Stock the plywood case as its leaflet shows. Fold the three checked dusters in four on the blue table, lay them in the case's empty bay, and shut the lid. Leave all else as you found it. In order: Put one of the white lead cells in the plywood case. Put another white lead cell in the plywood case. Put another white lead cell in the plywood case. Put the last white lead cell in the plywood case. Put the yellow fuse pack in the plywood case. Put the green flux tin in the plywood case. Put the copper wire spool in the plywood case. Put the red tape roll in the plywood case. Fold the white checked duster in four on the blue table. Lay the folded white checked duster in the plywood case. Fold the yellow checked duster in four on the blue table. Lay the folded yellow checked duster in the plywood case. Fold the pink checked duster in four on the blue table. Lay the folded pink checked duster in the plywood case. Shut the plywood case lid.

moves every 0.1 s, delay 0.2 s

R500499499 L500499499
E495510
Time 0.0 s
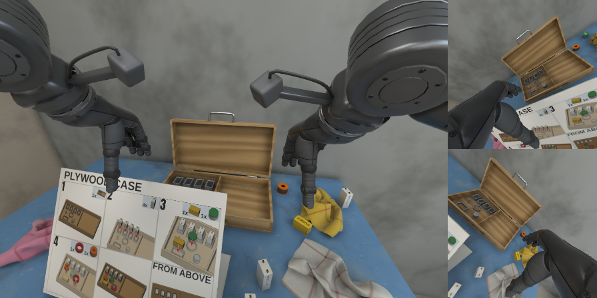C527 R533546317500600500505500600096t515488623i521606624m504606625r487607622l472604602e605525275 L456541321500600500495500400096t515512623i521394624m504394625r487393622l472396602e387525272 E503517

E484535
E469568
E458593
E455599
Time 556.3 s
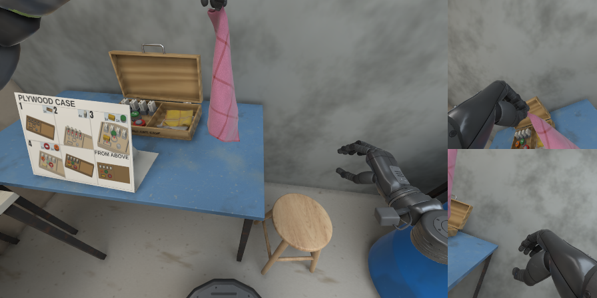C546 R580591329473564572519430569037t515521625i521573625m504573625r487574622l473576609e637553222 L499508355495585553507553415000t512458624i521451625m504451625r487453622l472451610e428509301 E500542

R474502511512506513500e493511562 L498495499
R473502510512506512500e488519560 L498495499
R471501509512506512500e483526557 L499495500
R468501507512506513500e477530557 L499495499
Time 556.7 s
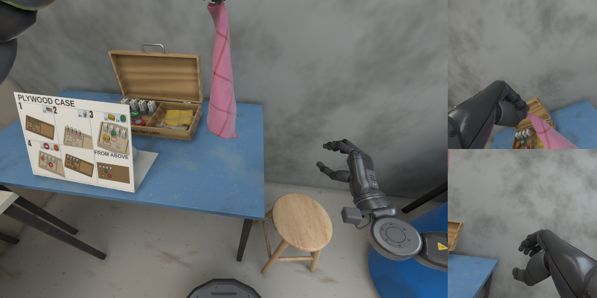C546 R570591334469546583536424555037t515521625i521573625m504573625r487574622l473576609e636555244 L499506355496585553507553415000t512458624i521451625m504451625r487453622l472451610e429508300 E500542

R466502504512506513500e471533554 L499494499
R462501502512505512500e466538548 L499494499
R458501500512505512500e461547539 L499494499
R458501499512506512500e458554528 L498495499
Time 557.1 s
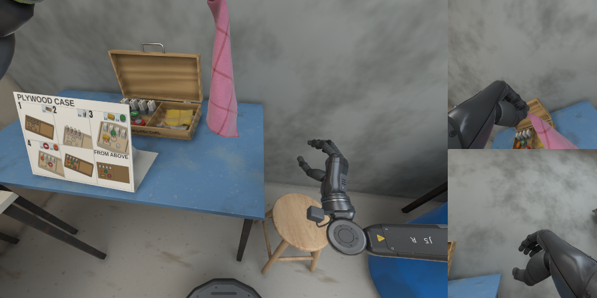C547 R558591337469526591553425539037t515521625i521573625m504573625r487574622l473576609e628566266 L499505355496585553507553415000t512458624i521451625m504451625r487453622l472451610e429508299 E500542

R457501498512506513500e454556520 L499493498
R457501499512506512500e451555513 L499495498
R458501499512505512500e449552507 L499494498
R457501499512505512500e446550501 L499495499
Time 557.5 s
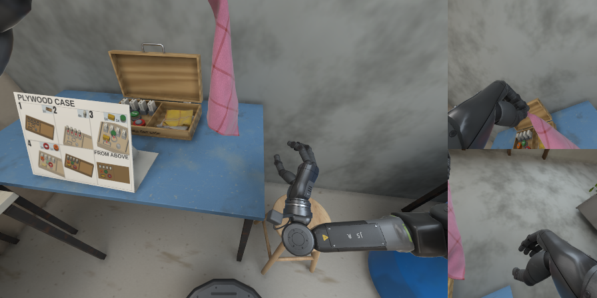C547 R542591337474505596568430522037t515521625i521573625m504573625r487574622l473576609e611586279 L499503355496585553507553415000t512458624i521451625m504451625r487453622l472451610e430507299 E500542

R457501499512505513500e442546497 L499494499
R457500499512505512500e439540493 L499494498
R457501499512505512500e437535490 L499494498
R460501500512505511500e439528489 L499495498
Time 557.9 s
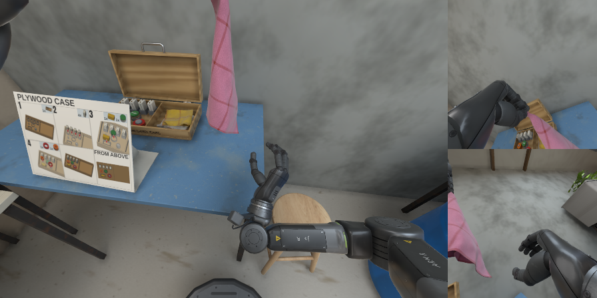C547 R525591337482486597580440506037t515521625i521573625m504573625r487574622l473576609e590606280 L499501355495585553507553415000t512458624i521451625m504451625r487453622l472451610e431506298 E500542

R474501500508503508500e459517492
R490500499 L500498499
hold
hold
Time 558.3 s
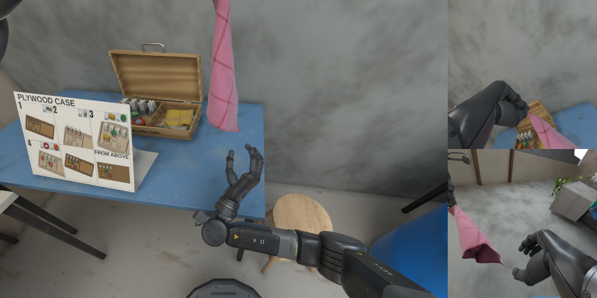C547 R511591338492469595588453492037t515521625i521573625m504573625r487574622l473576609e568617277 L499500355496585553507553415000t512458624i521451625m504451625r487453622l472451610e432505298 E500542

hold
hold
R499498499
R500498498 L499498497
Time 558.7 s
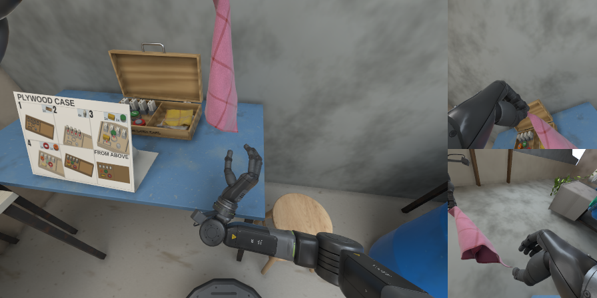C547 R511591338492469595588453492037t515521625i521573625m504573625r487574622l473576609e567618277 L499499355496585553507553415000t512458624i521451625m504451625r487453622l472451610e432505298 E500542

R500498497
L499498497
hold
hold
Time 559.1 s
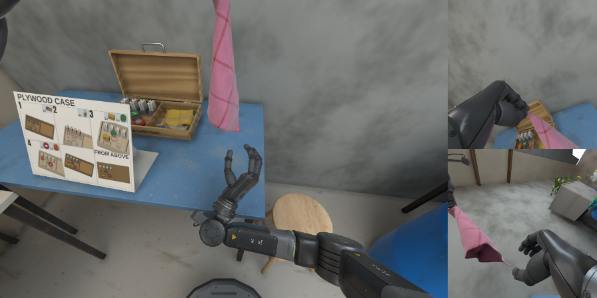C547 R511591337492469595588453492037t515521625i521573625m504573625r487574622l473576609e567618276 L499499354496585553507553415000t512458624i521451625m504451625r487453622l472451610e432505298 E500542

hold
hold
hold
hold
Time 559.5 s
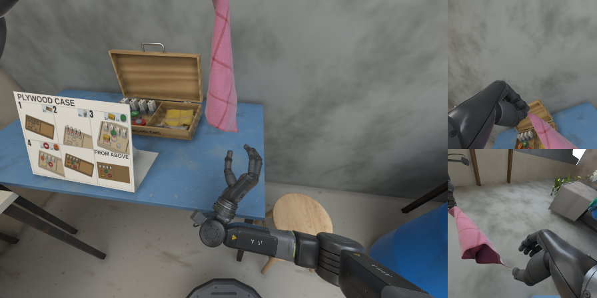C547 R511591337492469595588453492037t515521625i521573625m504573625r487574622l473576609e567618276 L499499354496585553507553415000t512458624i521451625m504451625r487453622l472451610e431505298 E500542

hold
hold
hold
hold
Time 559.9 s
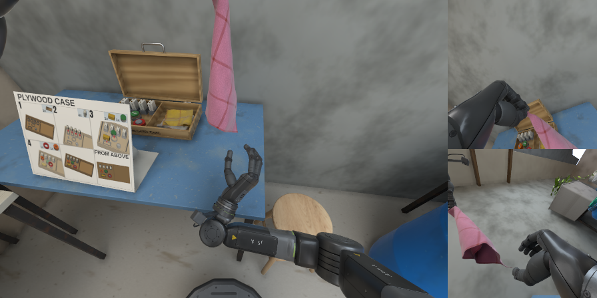C547 R511591337492469595588453492037t515521625i521573625m504573625r487574622l473576609e567618276 L499499354496585553507553415000t512458624i521451625m504451625r487453622l472451610e431505298 E500542

hold
hold
hold
hold
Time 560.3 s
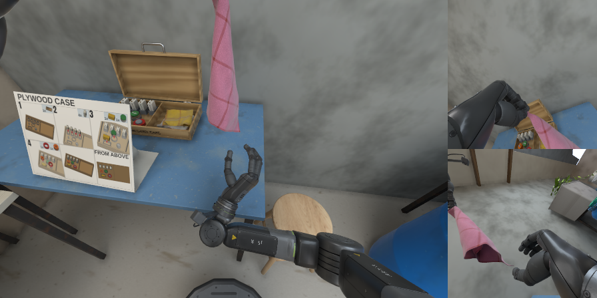C547 R511591337492469595588453492037t515521625i521573625m504573625r487574622l473576609e567618276 L499499354496585553507553415000t512458624i521451625m504451625r487453622l472451610e431505298 E500542

hold
hold
hold
hold
hold
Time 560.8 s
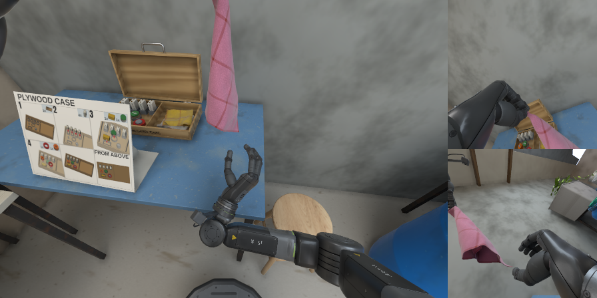C547 R511591337492469595588453492037t515521625i521573625m504573625r487574622l473576609e567618276 L499499354496585553507553415000t512458624i521451625m504451625r487453622l472451610e431505298 E500542

hold
hold
hold
hold
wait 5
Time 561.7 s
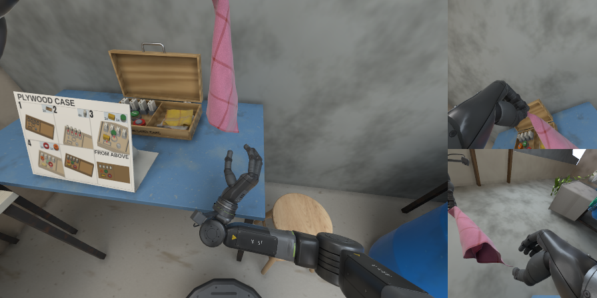C547 R511591337492469595588453492037t515521625i521573625m504573625r487574622l473576609e567618276 L499499354496585553507553415000t512458624i521451625m504451625r487453622l472451610e431505298 E500542

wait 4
R499495508e496501499
R498492517e493502498
R498490523
R498491523
R498490523
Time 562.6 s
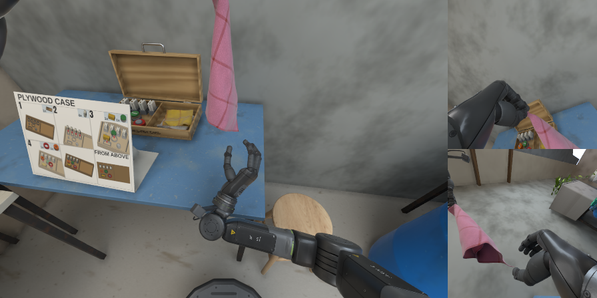C547 R510589342492469595588453492037t515521625i521573625m504573625r487574622l473576609e566618276 L499499354496585553507553415000t512458624i521451625m504451625r487453622l472451610e431505298 E500542

R497491522
R497490522
R498491520
R499493513
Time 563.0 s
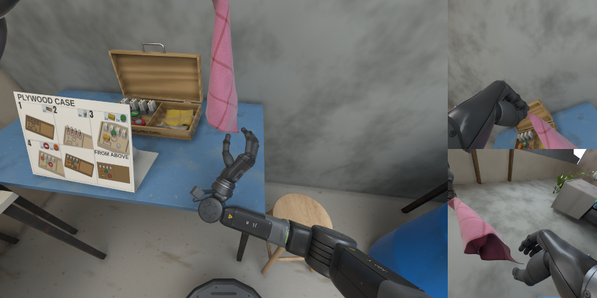C547 R509586351492469595588453492037t515521625i521573625m504573625r487574622l473576609e563616280 L499499354496585553507553415000t512458624i521451625m504451625r487453622l472451610e431505298 E500542

hold
hold
hold
hold
Rt500504500i500497500m500497500r500497500l500497500
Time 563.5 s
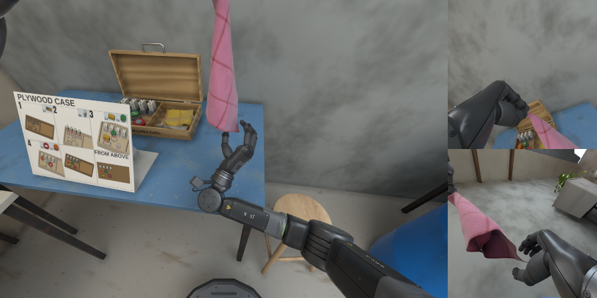C547 R509584356492469595588453492037t515521625i521573625m504573625r487574622l473576609e561614282 L499499354496585553507553415000t512458624i521451625m504451625r487453622l472451610e431505298 E500542

Rt500506500i500495500m500495500r500494500l500495500
Ri500495500m500495500r500494500l500495500
Rt500505500i500495500m500495500r500494500l500495500
Rt500504500i500495500m500495500r500494500l500495500
Rt500505500i500495500m500495500r500494500l500495500
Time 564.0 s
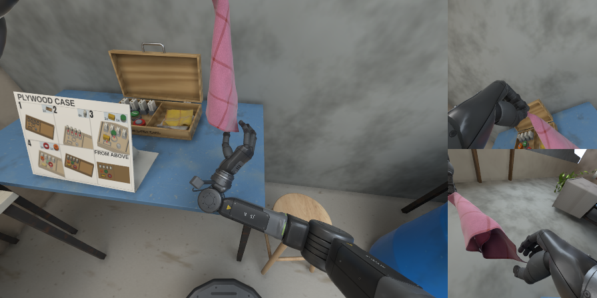C547 R509584356492469595588453492028t515526625i521568625m504569625r487569622l472571609e561614282 L499499354496585553507553415000t512458624i521451625m504451625r487453622l472451610e431505298 E500542

Rt500504500i500495500m500495500r500494500l500495500
Rt500504500i500495500m500495500r500494500l500495500
Rt500505500i500494500m500495500r500494500l500495500
Rt500505500i500494500m500495500r500494500l500495500
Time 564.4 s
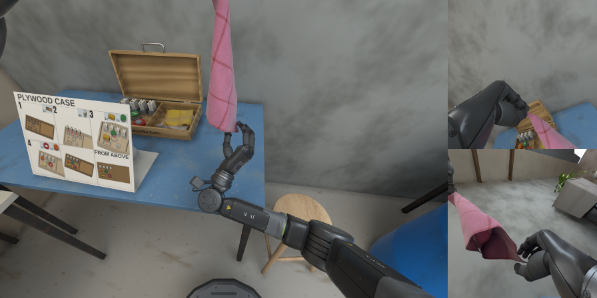C547 R509584356492469595588453492016t515531625i521562626m504562625r487561622l472565609e561614282 L499499354496585553507553415000t512458624i521451625m504451625r487453622l472451610e431505298 E500542

Rt500505500i500494500m500495500r500494499l500495500
Rt500505500i500494500m500495500r500495499l500495500
Rt500505500i500494499m500495500r500494500l500494500
Rt500505500i500493498m500495500l500494500
